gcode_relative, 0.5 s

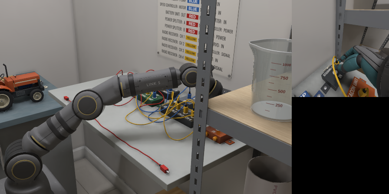R 669 -310 77, 65 11 -75, 23 -97 5, 0, tips 12 31 105, 13 50 106, 6 38 53. Base. Camera -134 -864 511, 56 73 -39, 80 -61 0

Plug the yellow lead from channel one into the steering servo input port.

G91 G1 X1.6 Y-0.1 Z-6.5 A1.7 B-1.4 C-1.3 S0.0
